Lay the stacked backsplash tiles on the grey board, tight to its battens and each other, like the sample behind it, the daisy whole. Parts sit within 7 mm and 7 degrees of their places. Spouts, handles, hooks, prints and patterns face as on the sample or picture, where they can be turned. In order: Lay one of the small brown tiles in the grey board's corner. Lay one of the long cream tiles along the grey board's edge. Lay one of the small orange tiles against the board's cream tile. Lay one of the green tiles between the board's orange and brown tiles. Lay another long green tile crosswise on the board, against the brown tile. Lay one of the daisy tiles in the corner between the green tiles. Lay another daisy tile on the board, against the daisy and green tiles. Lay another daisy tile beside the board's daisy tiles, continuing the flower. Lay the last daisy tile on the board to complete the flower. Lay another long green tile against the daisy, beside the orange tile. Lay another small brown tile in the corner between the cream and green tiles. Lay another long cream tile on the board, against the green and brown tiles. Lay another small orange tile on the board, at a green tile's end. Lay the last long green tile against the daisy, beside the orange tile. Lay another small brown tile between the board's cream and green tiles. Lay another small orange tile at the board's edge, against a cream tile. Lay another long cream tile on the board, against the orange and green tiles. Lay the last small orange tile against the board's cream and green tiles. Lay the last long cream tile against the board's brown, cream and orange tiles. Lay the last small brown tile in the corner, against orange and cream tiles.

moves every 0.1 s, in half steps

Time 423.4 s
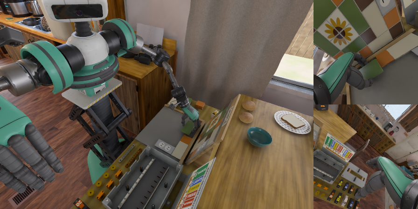C541 R441565292500600499585499448096t515488623i521606624m504606625r487607622l472604602e355567323 L545676406497600496416500554047t515484624i523422625m507422625r490458556l478458551e504616505

hold
hold
hold
L500510500
L503518501e501500497
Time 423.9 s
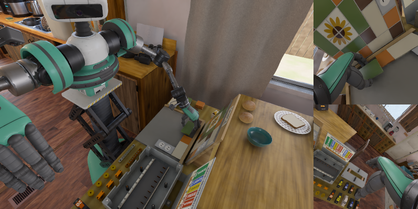C541 R441565292500600499585499447096t515488623i521606624m504606625r487607622l472604602e355567323 L545677406497600495416500554047t515484624i523422625m507422625r490458556l478458551e504616504

L502516504
L504506505
L501506502503500497500
L500508500508500494500t500490499i500505500m500505499r500499500
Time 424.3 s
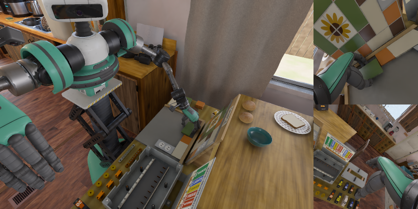C541 R441565292500600499585499447096t515488623i521606624m504606625r487607622l472604602e355567323 L545680407499600497416500554047t515484624i523422625m507422625r490458556l478458551e504617504

L497506499t500497500i500502500m500502500
Lt500501500i500499500m500499500r500501500
Lt500501500m500499500r500501500
Lt500501500i500498500m500498500
